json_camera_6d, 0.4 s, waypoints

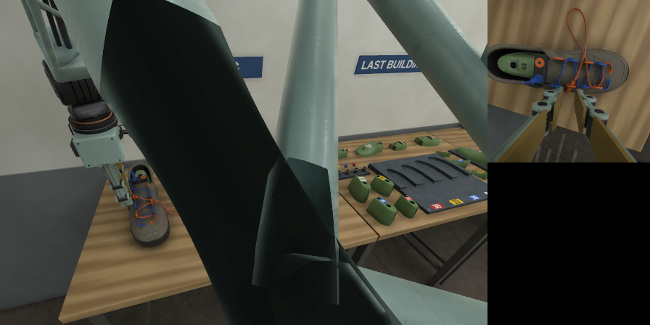R -351 96 652, -8 77 64, 39 61 -69, 24. Camera 585, 3 -82 -56
{"arm": {"position": [-0.351, 0.096, 0.652], "rotation": [0.916, -0.201, 0.348, 0.395, 0.612, -0.686], "gripper": 0.024}}

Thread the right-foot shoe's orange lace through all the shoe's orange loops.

{"arm": {"position": [-0.351, 0.096, 0.652], "rotation": [0.916, -0.201, 0.348, 0.395, 0.612, -0.685], "gripper": 0.000}}
